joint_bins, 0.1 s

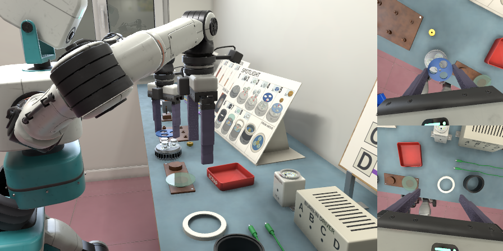R joints 147 62 -124 109 -61 100 -128, 379 -326 971, 0 0 -100, -20 -98 0, 128. L joints 113 24 -101 99 -69 85 -82, 428 64 876, 0 -1 -100, 42 -91 1, 78. Torso joints 216. Base. Camera 103 -953 1243, 35 88 -31, 93 -38 -2

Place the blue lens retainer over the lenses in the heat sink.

128 128 128 128 128 128 128 255 127 131 127 130 126 127 124 139 128 128 128 128
